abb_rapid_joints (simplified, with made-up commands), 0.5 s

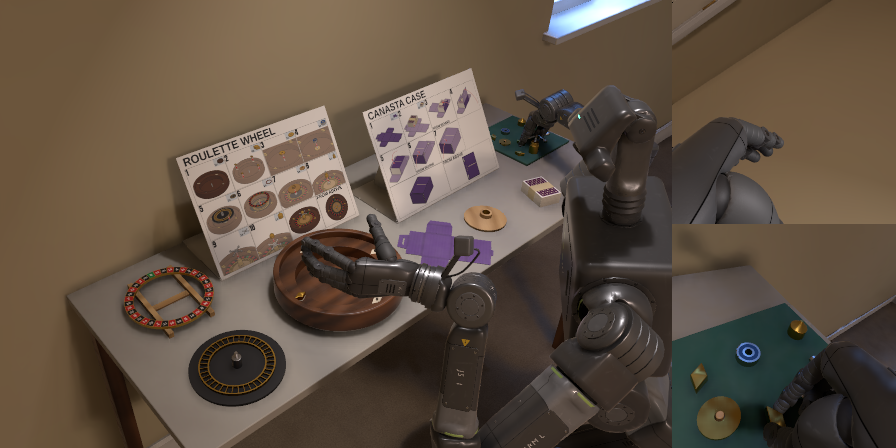R joints 126 122 -109 65 -123 52 -125, 133 -880 803, 30 -4 -95, -12 -99 0, 2, tips 16 33 125, 16 57 126, 6 44 72, -10 41 63, -21 40 57. L joints 50 30 -4 142 22 -81 121, 484 196 1194, 69 -71 14, -72 -70 3, 96, tips 15 12 123, 21 -106 124, 4 -106 125, -13 -107 122, -28 -104 102. Torso joints 203. Base. Camera 326 994 1824, 16 -78 -60, -98 -21 1
T_ROB_R: MoveAbsJ [126.2,122.2,-108.9,65.4,-122.8,51.6,-125.2], v10, fine, tool0;
T_ROB_R: g_MoveTo 2.5;
T_ROB_R: Set_thumb [15.8,32.7,124.6];
T_ROB_R: Set_index [16.0,56.7,125.6];
T_ROB_R: Set_middle [6.2,43.6,71.7];
T_ROB_R: Set_ring [-9.8,40.5,63.1];
T_ROB_R: Set_little [-21.0,39.8,57.2];
T_ROB_L: MoveAbsJ [49.8,29.6,-3.8,142.0,21.6,-80.8,121.2], v10, fine, tool0;
T_ROB_L: g_MoveTo 96.0;
T_ROB_L: Set_thumb [15.0,12.0,123.1];
T_ROB_L: Set_index [21.1,-105.7,124.2];
T_ROB_L: Set_middle [4.0,-106.2,125.3];
T_ROB_L: Set_ring [-12.6,-106.9,121.5];
T_ROB_L: Set_little [-28.1,-104.4,102.2];
Set_torso [203.4];
Set_base [0.0,0.0,0.0];

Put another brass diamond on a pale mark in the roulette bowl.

T_ROB_R: MoveAbsJ [121.5,124.9,-98.6,79.2,-127.4,63.7,-117.3], v150, fine, tool0;
T_ROB_R: g_MoveTo 0.0;
T_ROB_R: Set_thumb [15.9,39.5,123.6];
T_ROB_R: Set_index [17.0,50.6,124.0];
T_ROB_R: Set_middle [6.2,43.8,66.0];
T_ROB_R: Set_ring [-9.8,41.5,58.4];
T_ROB_R: Set_little [-21.3,41.0,53.1];
T_ROB_L: MoveAbsJ [49.3,29.7,-3.5,142.0,21.7,-80.5,121.1], v10, fine, tool0;
Set_torso [204.3];
Set_base [-0.1,-0.3,0.0];
